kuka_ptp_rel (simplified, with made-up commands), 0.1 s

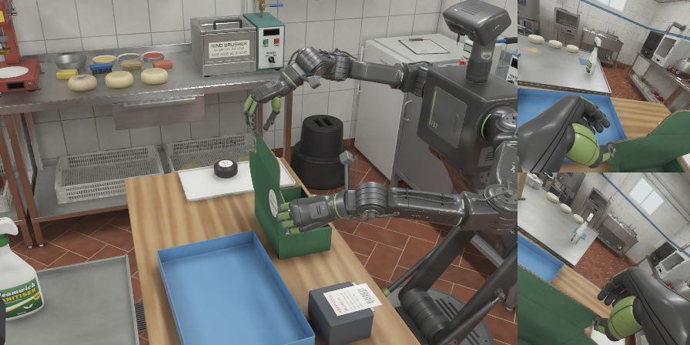R joints 99 15 -75 68 52 -78 52, 672 -49 1186, 23 -1 -97, 97 1 23, 24, tips 15 27 124, 21 66 125, 4 66 125, -12 67 122, -27 69 110. L joints 75 49 -67 69 107 -41 32, 672 229 1084, 12 -81 -58, -99 -14 -1, 24, tips 15 -27 125, 21 -67 126, 4 -66 125, -12 -67 122, -28 -69 109. Torso joints 444. Base. Camera 1040 1215 1786, -24 -83 -50, -96 28 1

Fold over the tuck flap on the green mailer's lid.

R: PTP_REL {A1 -0.42, A2 0.06, A3 0.01, A4 -0.14, A5 0.06, A6 0.37, A7 -0.32}
R: GRIP(24.1)
L: PTP_REL {A1 -0.01, A2 -0.02, A3 0.01, A4 -0.05, A5 0.02, A6 -0.01, A7 -0.04}
L: GRIP(23.8)
